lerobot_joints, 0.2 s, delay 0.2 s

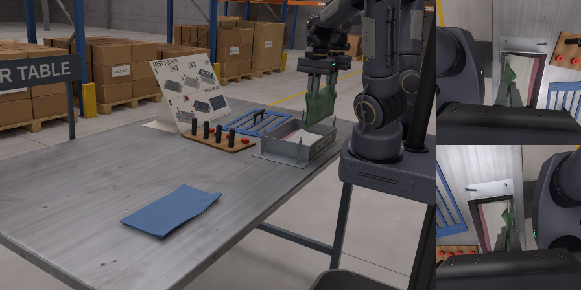R joints -28 10 14 119 -19 67 -36, 287 -65 217, 0 0 -100, -100 4 0, 5. L joints -25 5 10 121 -19 68 -47, 293 104 218, -1 1 -100, 100 -3 -1, 5. Torso joints 541. Base. Camera -153 1400 491, 50 -80 -33, -84 -54 5
{"right_j1.pos": -28.2, "right_j2.pos": 9.6, "right_j3.pos": 14.0, "right_j4.pos": 119.0, "right_j5.pos": -18.5, "right_j6.pos": 66.9, "right_j7.pos": -36.0, "right_grip.pos": 4, "left_j1.pos": -25.0, "left_j2.pos": 5.3, "left_j3.pos": 10.3, "left_j4.pos": 120.7, "left_j5.pos": -18.8, "left_j6.pos": 67.6, "left_j7.pos": -47.3, "left_grip.pos": 5, "t1.pos": 540.6, "forward.pos": 0.0, "left.pos": 0.0, "turn_left.pos": 0.0}

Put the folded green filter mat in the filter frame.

{"right_j1.pos": -28.7, "right_j2.pos": 8.7, "right_j3.pos": 14.6, "right_j4.pos": 121.6, "right_j5.pos": -18.2, "right_j6.pos": 65.4, "right_j7.pos": -35.3, "right_grip.pos": 0, "left_j1.pos": -25.6, "left_j2.pos": 4.0, "left_j3.pos": 10.8, "left_j4.pos": 123.6, "left_j5.pos": -18.4, "left_j6.pos": 66.4, "left_j7.pos": -45.2, "left_grip.pos": 3, "t1.pos": 540.6, "forward.pos": -0.1, "left.pos": -0.1, "turn_left.pos": 0.0}
